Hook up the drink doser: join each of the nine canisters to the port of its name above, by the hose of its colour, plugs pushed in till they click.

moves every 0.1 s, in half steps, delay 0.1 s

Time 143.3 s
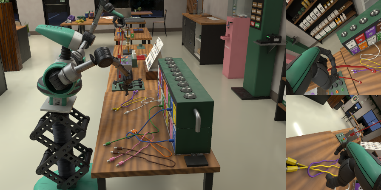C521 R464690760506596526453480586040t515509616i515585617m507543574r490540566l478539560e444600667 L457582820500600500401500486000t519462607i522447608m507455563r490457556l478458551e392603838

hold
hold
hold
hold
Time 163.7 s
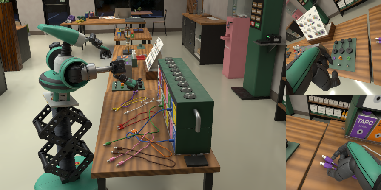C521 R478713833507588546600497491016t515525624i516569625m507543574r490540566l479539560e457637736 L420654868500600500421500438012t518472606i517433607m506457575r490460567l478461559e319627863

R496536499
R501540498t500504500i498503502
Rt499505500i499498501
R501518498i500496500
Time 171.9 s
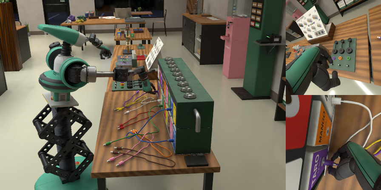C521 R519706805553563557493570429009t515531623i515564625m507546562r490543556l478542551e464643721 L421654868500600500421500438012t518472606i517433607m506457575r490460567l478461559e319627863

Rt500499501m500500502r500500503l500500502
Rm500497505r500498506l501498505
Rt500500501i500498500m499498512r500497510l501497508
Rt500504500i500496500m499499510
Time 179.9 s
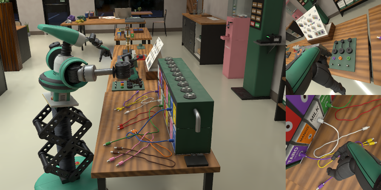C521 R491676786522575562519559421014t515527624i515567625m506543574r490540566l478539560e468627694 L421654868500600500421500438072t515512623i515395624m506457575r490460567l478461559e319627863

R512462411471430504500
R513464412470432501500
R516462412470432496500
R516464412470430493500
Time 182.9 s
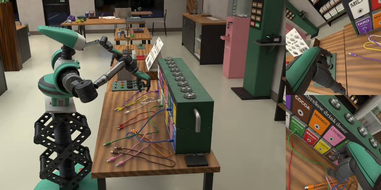C521 R498654656500600500600500507014t515527624i515567625m506543574r490540566l478539560e421629590 L458654816500600500409500460072t515512623i515394624m506457575r490460567l478461559e358627837

B488448442
B490453446
B492459454
B493467463
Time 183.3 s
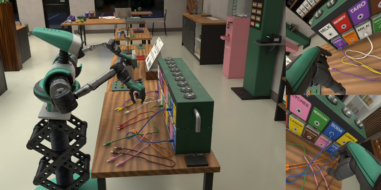C521 R490654619500600500600500493014t515527624i515567625m506543574r490540566l478539560e403629563 L472654784500600500404500472072t515512623i515394624m506457575r490460567l478461559e378627816

B495476473
B497486484
hold
hold
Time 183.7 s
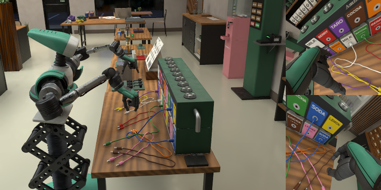C521 R484654602500600500599500486014t515527624i515567625m506543574r490540566l478539560e395629554 L477654767500600500402500479072t515512623i515394624m506457575r490460567l478461559e384627808

hold
hold
hold
hold
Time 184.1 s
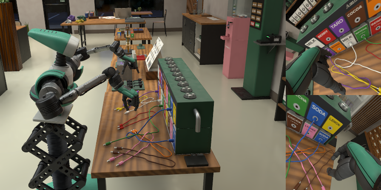C521 R484654603500600500599500487014t515527624i515567625m506543574r490540566l478539560e396629555 L477654769500600500402500479072t515512623i515394624m506457575r490460567l478461559e383627809

hold
hold
L502500476496510499500t500498501i500502501
L503502443490522497500t500495501i500505501
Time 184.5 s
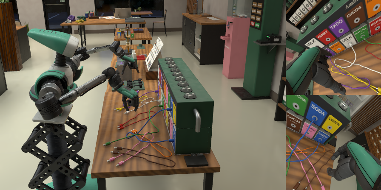C521 R484654603500600500599500487014t515527624i515567625m506543574r490540566l478539560e396629554 L477654768500600500402500479072t515512623i515394624m506457575r490460567l478461559e384627809

L503516412484530497500
L505530397481534497500t500493501i500505501
L505544387483534499500i500507501
L506550383483534499500
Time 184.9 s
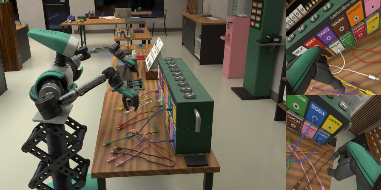C521 R484654603500600500599500487014t515527624i515567625m506543574r490540566l478539560e396629554 L478658750501599489400501500063t515507624i515400625m506457575r490460567l478461559e388626808

L506554380482534500500i500505500e552488484
L506556380482534500500i500504500e557484482
L505556382483534502500i500503500
L503560383482532503500t500500499i500504500
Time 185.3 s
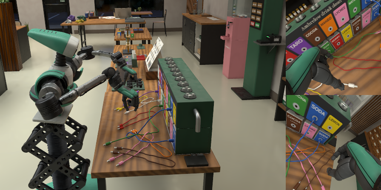C521 R484654603500600500599500487014t515527624i515567625m506543574r490540566l478539560e396629554 L478669726496597478403501523056t515503625i515408626m506457575r490460567l478461559e400623804

L502564385482532503500t500497500i500504500
L502566388483532504500t500496500
L499568388483532504500t500496500i500504500e581516453
L498570389484532507500t500496500i500504500e581518443
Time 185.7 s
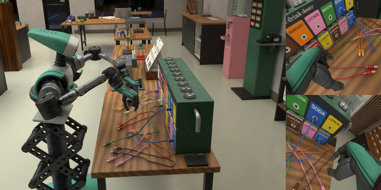C521 R484654603500600500599500487014t515527624i515567625m506543574r490540566l478539560e396629554 L478682702487594469411502545051t515500625i515412626m506457575r490460567l478461559e416625796

L494574394484530507500t500496500i500504500
L491572404485528506500t500496500i500504500
L483574426488524505500t500496500i500504500
L481562451492518504500t500496500i500504500
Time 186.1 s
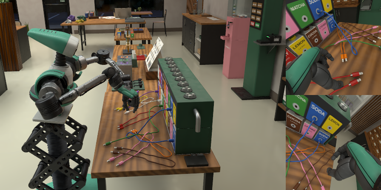C521 R484654603500600500599500487014t515527624i515567625m506543574r490540566l478539560e395628554 L476696682475590464422503562044t515496625i515417626m506457575r490460567l478461559e429633784

L486538476495510503500t500496500i500504500
Li500505500
L500500500t500497500i500505500
Lt500497500i500505500
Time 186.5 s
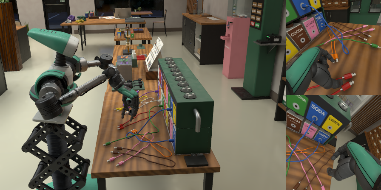C521 R484654603500600500599500487014t515527624i515567625m506543574r490540566l478539560e395628554 L474703677470588463426503567037t515492625i515422626m506457575r490460567l478461559e431637782

Lt500496500i500505500
Lt500496500i500506500
Lt500496500i500506500
Lt500495500i500506500
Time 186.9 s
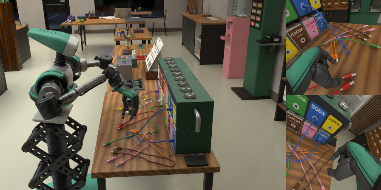C521 R484654603500600500599500487014t515527624i515567625m506543574r490540566l478539560e395628554 L474703677471588463426503567030t515488625i515428626m506457575r490460567l478461559e431637782

L500498503t500495500i500506500
Lt500495500i500506500
Lt500495500i500506500
Lt500494500i500507500
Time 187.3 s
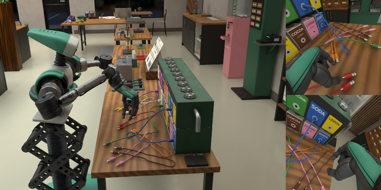C521 R484654603500600500599500487014t515527624i515567625m506543574r490540566l478539560e395628554 L474702677471588463426503567021t515482625i516435626m506457575r490460567l478461559e431637782

Lt500494500i501507500
L493506496501502498500t500495500i500493500
L476522485501508498500
L464538478500512500500e510512488
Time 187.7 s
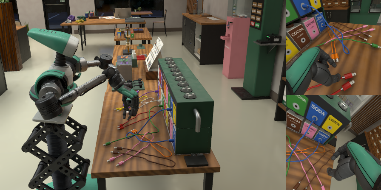C521 R484654603500600500599500487014t515527624i515567625m506543574r490540566l478539560e395628554 L473703677471588463426504567013t515476625i516438626m506457575r490460567l478461559e431637782

L464550478500514500500
L475552487500510500500
L487544494
L496534499
